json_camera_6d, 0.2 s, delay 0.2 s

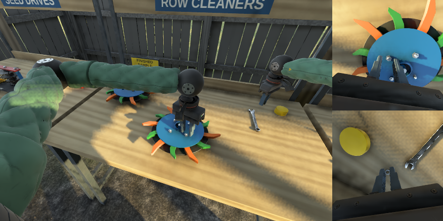R 521 -44 812, 0 78 63, -85 33 -41, 12. L 83 81 600, 4 81 59, -77 -35 54, 27. Base. Camera 520, -1 -78 -63
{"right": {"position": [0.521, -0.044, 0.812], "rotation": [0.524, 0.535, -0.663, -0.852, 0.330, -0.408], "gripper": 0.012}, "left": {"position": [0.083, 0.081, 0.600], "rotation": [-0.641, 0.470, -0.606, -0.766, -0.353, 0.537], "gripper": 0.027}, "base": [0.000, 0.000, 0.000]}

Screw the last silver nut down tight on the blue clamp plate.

{"right": {"position": [0.522, -0.044, 0.811], "rotation": [0.524, 0.536, -0.662, -0.852, 0.329, -0.408], "gripper": 0.000}, "left": {"position": [0.082, 0.075, 0.596], "rotation": [-0.633, 0.488, -0.601, -0.774, -0.409, 0.483], "gripper": 0.038}, "base": [0.000, 0.000, 0.000]}
